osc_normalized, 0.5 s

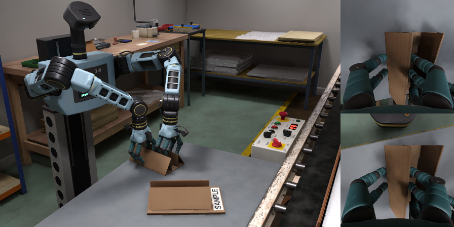R 463 -26 34, 0 10 -99, -1 99 10, 44, tips 19 -30 130, 19 30 131, -19 30 131, -19 -29 130. L 531 47 34, 0 -11 -99, 0 -99 11, 43, tips 18 31 131, 19 -28 130, -19 -28 130, -19 30 131. Base. Camera 1392 -912 708, -62 70 -36, 75 66 -2

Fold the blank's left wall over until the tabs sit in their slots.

[-0.004, -0.116, 0.412, 0.143, 0.001, 0.000, 0.14, 0.000, 0.009, 0.001, 0.000, 0.000, 0.000, 0.000, 0.000, 0.000, 0.000, 0.019, 0.004, -0.007, 0.117, 0.409, -0.136, 0.004, 0.001, 0.14, 0.000, -0.007, 0.002, 0.000, 0.011, -0.001, 0.000, 0.008, -0.001, 0.000, -0.006, 0.001, 0.000, 0.000, 0.000]
